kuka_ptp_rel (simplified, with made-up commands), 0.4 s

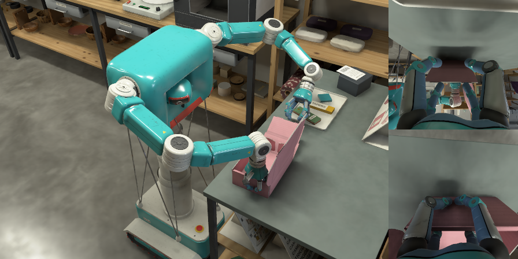R joints 78 31 -79 76 83 -80 -79, 514 -113 31, -1 -2 -100, -76 65 0, 11, tips 0 -12 122, 13 0 122, 0 12 122, -12 0 122. L joints 51 71 -62 87 136 -58 -129, 476 283 80, 3 -77 -64, 67 49 -55, 60, tips 0 37 123, 37 0 123, 0 -37 124, -37 0 123. Torso joints 424. Base. Camera 1001 -1045 1206, -48 59 -65, 80 59 -6

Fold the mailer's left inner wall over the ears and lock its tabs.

R: PTP_REL {A1 -0.05, A2 0.16, A3 0.00, A4 0.25, A5 -0.04, A6 0.01, A7 0.08}
R: GRIP(0.0)
R: SET_thumb({thumb_x 0.0, thumb_y 3.5, thumb_z -3.9})
R: SET_index({index_x -3.8, index_y 0.0, index_z -6.8})
R: SET_middle({middle_x 0.0, middle_y -3.5, middle_z -6.8})
R: SET_ring({ring_x 3.6, ring_y 0.0, ring_z -6.3})
L: PTP_REL {A1 0.25, A2 -4.25, A3 -0.69, A4 1.48, A5 -1.14, A6 4.38, A7 1.94}
L: GRIP(60.3)
